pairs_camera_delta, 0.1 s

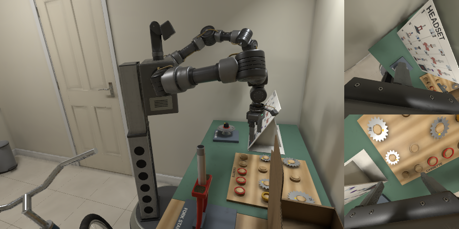R 420 98 1016, 8 94 33, -63 31 -71, 100. L 509 -240 1345, 9 94 33, 34 28 -90, 0. Base. Camera 1390, -8 -94 -33

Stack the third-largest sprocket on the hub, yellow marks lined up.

R: position x=+19 y=+22 z=-53 rotation rx=+0.5 ry=+5.2 rz=+1.8 | L: position x=+0 y=+0 z=+0 | base forward=+0 left=+0 turn_left=+0.0
